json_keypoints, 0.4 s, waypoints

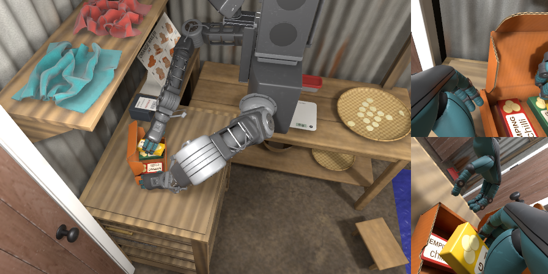R 461 198 140, 36 10 -93, 4 99 13, 50, tips 15 14 124, 21 79 126, 4 79 126, -12 74 121. L 418 327 114, 18 -55 -82, -93 -37 4, 52, tips 15 -13 124, 21 -80 125, 4 -81 125, -13 -81 121. Base. Camera 73 895 1216, 13 -59 -80, -98 -19 -2
{"right": {"points": [417.3, 185.9, 251.1, 459.6, 164.0, 135.6, 462.4, 233.0, 144.5], "thumb": [15.2, 14.5, 124.4], "index": [21.1, 79.2, 125.5], "middle": [3.7, 78.9, 125.7], "ring": [-12.3, 74.2, 121.0]}, "left": {"points": [396.9, 392.0, 212.2, 384.8, 313.3, 115.5, 451.7, 339.8, 112.3], "thumb": [15.2, -13.3, 124.3], "index": [21.1, -80.3, 125.2], "middle": [4.0, -80.6, 125.4], "ring": [-12.6, -81.0, 121.4]}, "base": [0.0, 0.0, 0.000]}

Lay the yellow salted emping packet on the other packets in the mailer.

{"right": {"points": [425.1, 187.6, 222.6, 476.6, 174.8, 111.5, 461.0, 227.2, 111.8], "thumb": [16.2, 40.6, 119.3], "index": [21.2, 63.3, 123.2], "middle": [3.9, 68.2, 122.9], "ring": [-11.7, 72.7, 120.6]}, "left": {"points": [397.1, 392.3, 212.5, 385.1, 313.6, 115.7, 451.9, 340.1, 112.6], "thumb": [15.3, -13.3, 124.3], "index": [21.1, -80.4, 125.2], "middle": [4.0, -81.2, 125.4], "ring": [-12.6, -81.2, 121.4]}, "base": [0.1, -0.1, 0.000]}
